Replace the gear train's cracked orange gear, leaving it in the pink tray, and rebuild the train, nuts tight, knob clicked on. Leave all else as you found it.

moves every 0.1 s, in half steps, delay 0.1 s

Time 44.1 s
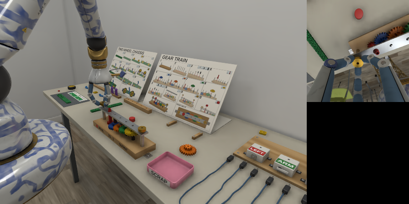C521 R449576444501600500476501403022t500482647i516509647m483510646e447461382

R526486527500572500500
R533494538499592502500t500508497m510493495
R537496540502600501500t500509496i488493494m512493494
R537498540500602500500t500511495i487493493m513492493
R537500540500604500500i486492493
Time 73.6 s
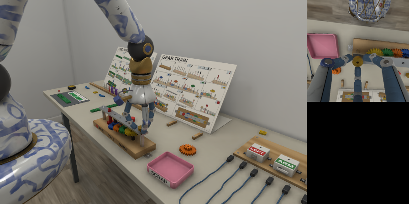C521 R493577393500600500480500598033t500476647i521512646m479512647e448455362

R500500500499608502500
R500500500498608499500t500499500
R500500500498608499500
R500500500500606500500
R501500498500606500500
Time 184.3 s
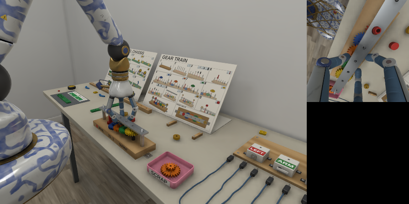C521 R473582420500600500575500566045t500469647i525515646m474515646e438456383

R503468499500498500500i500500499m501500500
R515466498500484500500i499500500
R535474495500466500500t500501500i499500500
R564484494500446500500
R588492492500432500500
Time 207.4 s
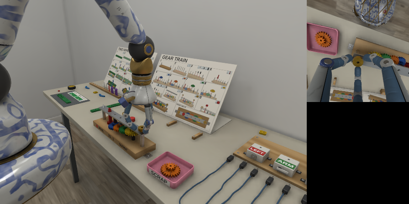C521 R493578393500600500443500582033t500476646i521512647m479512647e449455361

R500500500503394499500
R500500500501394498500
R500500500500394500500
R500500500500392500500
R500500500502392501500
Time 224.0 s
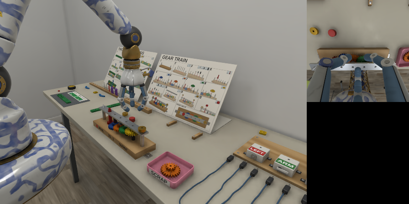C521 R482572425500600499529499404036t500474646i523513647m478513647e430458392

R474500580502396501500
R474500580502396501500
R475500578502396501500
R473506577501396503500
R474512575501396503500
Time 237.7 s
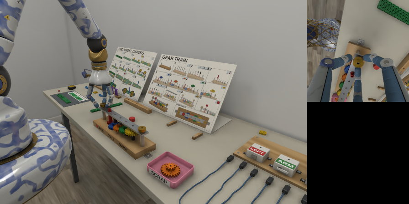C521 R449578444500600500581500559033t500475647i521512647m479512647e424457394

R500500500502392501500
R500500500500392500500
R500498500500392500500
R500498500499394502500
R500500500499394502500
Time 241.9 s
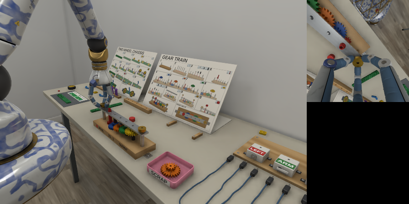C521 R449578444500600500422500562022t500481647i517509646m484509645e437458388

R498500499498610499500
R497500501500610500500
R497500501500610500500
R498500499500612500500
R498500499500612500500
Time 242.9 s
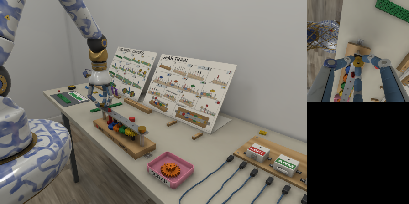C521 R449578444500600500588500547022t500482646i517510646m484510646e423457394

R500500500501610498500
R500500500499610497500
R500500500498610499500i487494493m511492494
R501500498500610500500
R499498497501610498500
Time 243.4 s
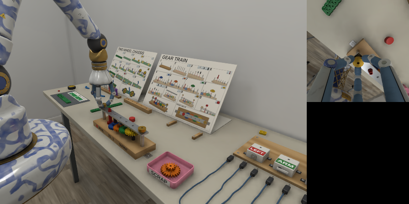C521 R449578444500600500579500438022t500482646i517510646m484509646e417458397

R499498497499608497500
R499500497498610499500
R499500497500610500500
R499498497500610500500
R499498497498602499500
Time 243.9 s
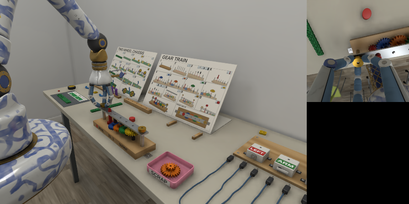C521 R449578444500600500487500401022t500482647i517509646m484509646e409459401

R498500499498564499500
hold
R499498497
hold
Rt500509496i490496496m508495496e492502502
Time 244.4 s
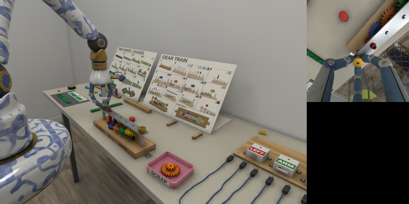C521 R449578444500600500441500419022t500481647i517509646m484509646e405461403

Rt500503499i496499499m503498499
R498496499500494500500t500499500i501500500m499500500e492502502
R499496497500482500500t500499500i501500500m499501500e492502502
R498496499500464500500t500499499i501501499m499501499
R500498500500434500500t500499499i502501499m498501499
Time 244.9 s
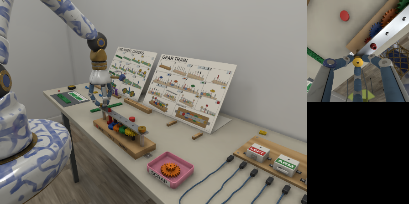C521 R449578444500600500446500416026t500479647i518510646m482509646e403461403

R501500498500406500500t500498500i502502500m498501500
R501500498499394502500t500498500i502501500
R500498500499392502500t500498500m499501501
R500500500500392500500i501500501m499501501
R500500500502392501500m498501501
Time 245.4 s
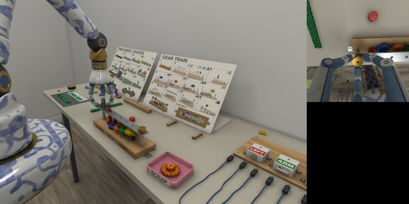C521 R449578444500600499526500403031t500476647i521511646m481511646e410459400

R500500500501394503500
R500500500499394502500i500501500m499501500
R500500500500392500500
R500498500502392501500
R500498500501394503500
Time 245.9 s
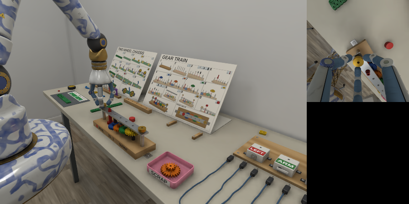C521 R448578444500600500596500472033t500476647i521512647m479512647e417458397

R500500500499394502500
R500500500500392500500
R500500500502392501500
R501500498501392503500
R500500500499394502500
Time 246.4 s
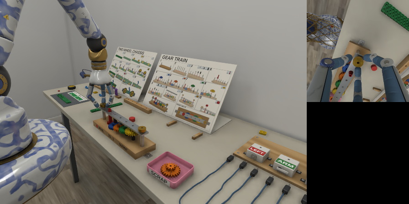C521 R448578444500600500574500567033t500476647i521513647m479512647e424457394

R500500500500394500500
R500500500502394501500
R500500500502392501500
R500500500500392500500
R500500500500392500500
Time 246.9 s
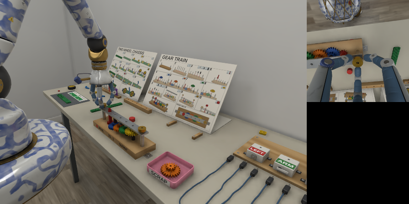C521 R449578444500600500482500598033t500476647i521513647m479512647e430457391

R500500500499394502500
R500500500499394502500e518504492
R500500500502392501500
R498500499502392501500
R501500498500394500500
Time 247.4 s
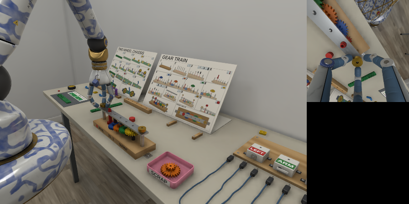C521 R449578444500600500411500545033t500476647i521513647m479512647e436458388

R500500500500392500500
R500500500502392501500
R500500500502394501500
R500500500502394501500
R500500500502392501500
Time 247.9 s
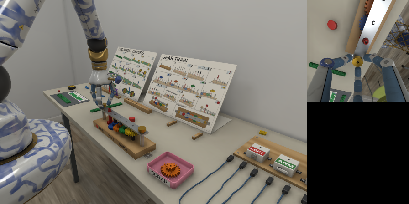C521 R449578444500600500421500439033t500476647i521513647m479512647e444460385

R500498500500400500500
R500500500500438500500
R500500500
hold
hold
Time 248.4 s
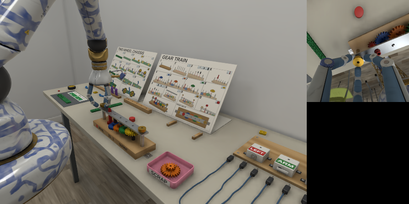C521 R449578444500600500477500403033t500476647i521513647m479512647e450463383

Rt500503500i498498500m502499500
Rt500505500i496497500m504498500
Rt500505500m504498500
Rt500505500i495498500m504497500
Rt500500499i499500500m504497500
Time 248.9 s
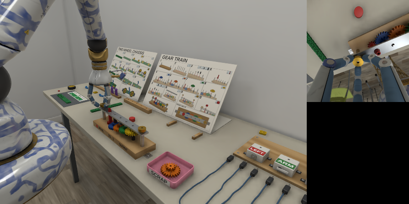C521 R449578444500600500477500403025t500480647i518510647m482510647e450463383

Rt500503498i496497498m503498498
Rt500507497i491494496m507496496
Rt500509497i490494495m508496495
R500500500500506500500
R500500500500546500500m508496496
R500500500500588500500t500507497
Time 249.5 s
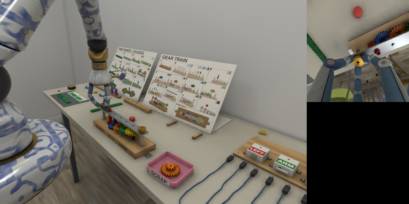C521 R449578444500600500471500404022t500481646i517510646m484510646e450463383

R500500500500606500500t500508497i490494495m508495496
R501500498498610499500t500509496i488494494m509494495
R499500497498610499500t500510496i487493494m511493495
R498500499498610499500t500511495i487492493m512493494
R499500497498610499500
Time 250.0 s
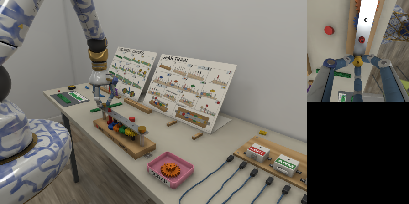C521 R449578444500600500404500474022t500481646i516509646m484509646e442460386

R499500497500610500500m512494494
R499500497500610500500
R498500499497608501500
R498500499497610501500
R497500498500610500500
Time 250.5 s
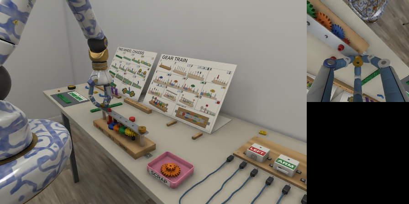C521 R449578444500600500429500570022t500481646i516509646m484509646e435458389

R497500498500610500500
R497500498498610499500
R497500498498610499500
R498500499500610500500
R498500499500610500500
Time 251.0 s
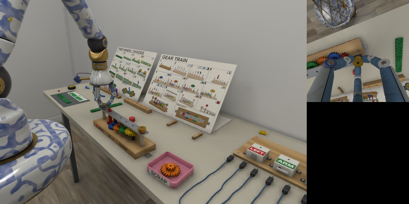C521 R449578444500600500525500597022t500482646i516510646m484509646e428457392

R497500501498610499500
R497500501498610499500
R497500501500608500500
R497500501500608500500
R498500499501610498500
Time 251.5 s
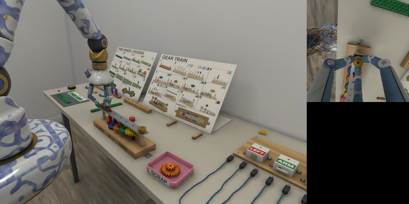C521 R449578444499600500596501527022t500482646i517510646m484510646e422457395

R500500500499610497500
R500500500498610499500
R500500500500610500500
R500500500501610498500
R500500500499610497500
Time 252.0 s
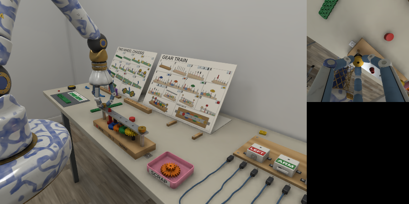C521 R448578444499600500572501430022t500482646i517510646m484510646e415458398

R500498500498610499500
R500498500500610500500
R501500498501610498500
R501500498499608497500
R501498498498602499500e464514521
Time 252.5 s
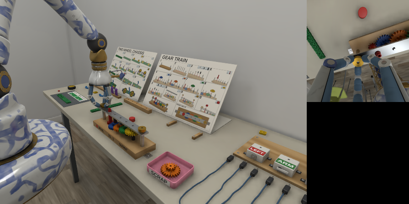C521 R448578444500600500476500403022t500482646i517509646m484509646e407460401

R501498498500564500500
R501500498500522500500
Rt500509496i489493494m509495495
Rt500510496i488492494m511494495
R501498498t500508497i490493495m509495496
Rt500503499i497498499m503498499
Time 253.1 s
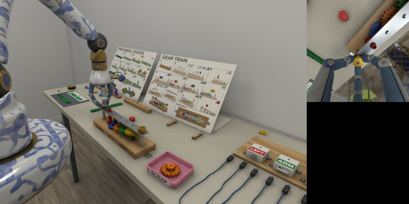C521 R448578444500600500441500419022t500481646i517509646m484509646e403462404

R501496498500494500500t500499500i501500500m499500500
R501496498500482500500i501501500m499501500
R501496498500464500500t500498499i501501499m499501499
R501498498500434500500t500498499i502501499m499501499
R500500500500406500500t500498500i502501500m498501500
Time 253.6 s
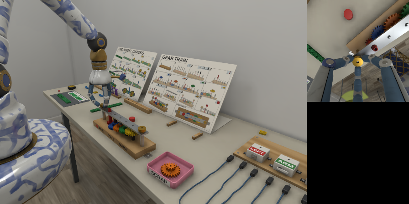C521 R449578444500600500453500412026t500479646i518510646m482510646e404461403

R500500500500394500500m499501500
R500498500499392502500
R498500499499392502500t500499500i501501500m499501500
R500500500502394501500
R500500500502394501500t500499500m498501501
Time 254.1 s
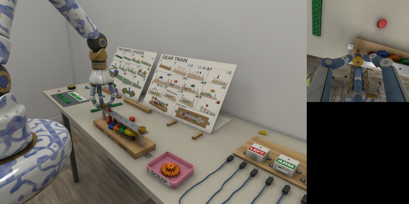C521 R448578444500600500554500416031t500477646i520512646m480512646e411459400

R501500498499392502500t500499500
R500500500499392502500
R500500500502394501500
R500500500502394501500
R500500500499392502500
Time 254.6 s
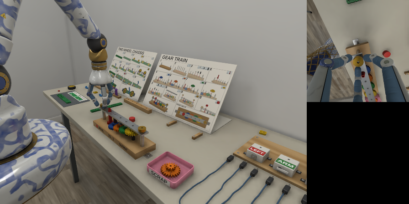C521 R449578444500600500600500502033t500476646i521512646m479512647e418457396

R500500500499392502500
R500500500502394501500
R500500500502394501500
R500500500499392502500
R500500500499392502500
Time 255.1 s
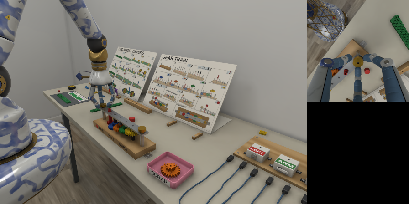C521 R449578444500600500551500586033t500476646i521512646m479512647e425457393

R501500498500394500500e515500490
R501500498502394501500
R498498499502392501500
R500500500500392500500
R500500500500394500500
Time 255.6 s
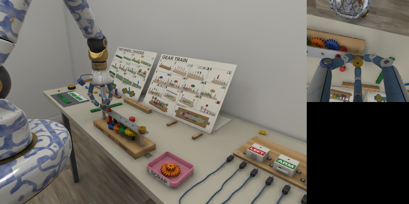C521 R449578444500600500453500588033t500476646i521512646m479512647e431457390

R499500502500392500500
R500500500500392500500
R500500500500394500500
R500500500502394501500
R500500500501392503500
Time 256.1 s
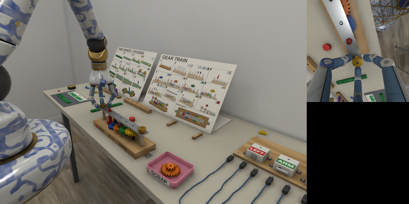C521 R449578444500600500400500506033t500476646i521512646m479512647e438458388

R500500500500392500500
R500500500500394500500
R499500497502394501500
R500500500502392501500
R500500500502400501500e524510491
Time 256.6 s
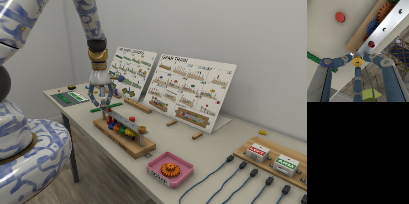C521 R449578444500600500442500418033t500476646i521512646m479512647e446461384

R500500500500438500500
hold
R500500500500498500500
hold
Rt500502500i499499500m502498500
Rt500504500i497498500m504497500
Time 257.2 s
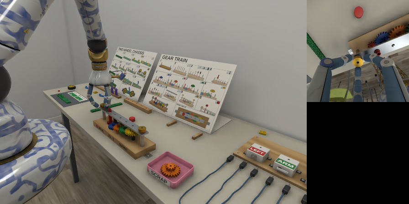C521 R449578444500600500477500403033t500476646i521512646m479512647e449462383

Rt500504500m504497500
Rt500504500i497498500m505498500
Rt500501500i499500500m501500500
Rt500503498i496498498m504498497
Rt500507497i491495496m508495495
Rm509495496
R500498500500506500500m507496496
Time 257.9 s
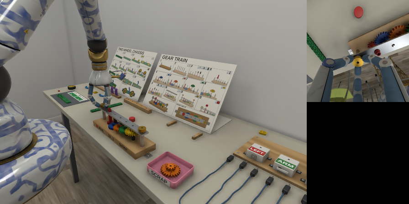C521 R449578444500600500477500403024t500480646i518510646m484509646e449462383

R500498500500546500500i492495496
R500498500500588500500
R498498499500606500500t500507497i491495496m507495497
R500498500500610500500t500508496i489495495m508494496
R501498498498610499500t500509496i488495494m509493495
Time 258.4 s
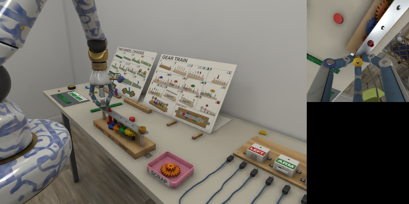C521 R449578444500600500423500437023t500480646i518509646m485509645e445460385

R499500497498610499500t500510496i487494494m510493495
R498498499498610499500i488494494
R498498499500610500500
R498500499500610500500
R499498497498610499500
